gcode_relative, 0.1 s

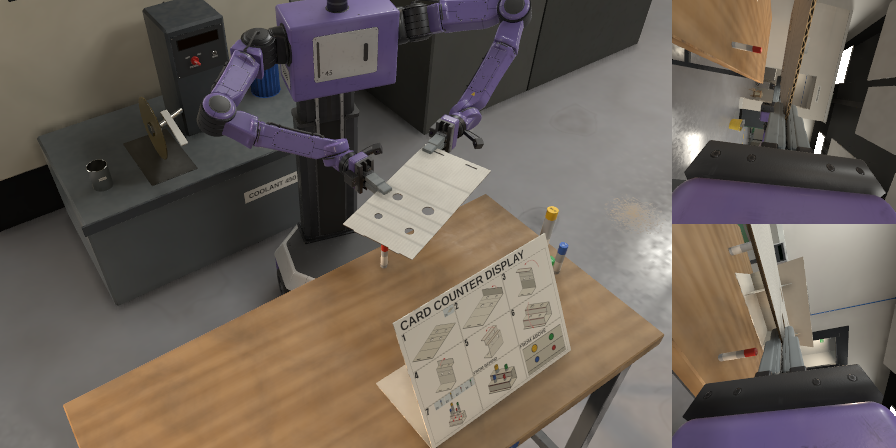R 599 -51 1049, 94 34 -1, 2 -3 100, 6. L 488 119 1056, 58 -81 -1, 0 -1 100, 6. Base. Camera 1745 -530 2127, -69 21 -69, 30 95 -2

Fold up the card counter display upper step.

T1 G91 G1 X0.0 Y0.0 Z0.0 A0.0 B0.0 C0.0 S0.0
T2 G91 G1 X0.0 Y0.0 Z0.0 A0.0 B0.0 C0.0 S40.4
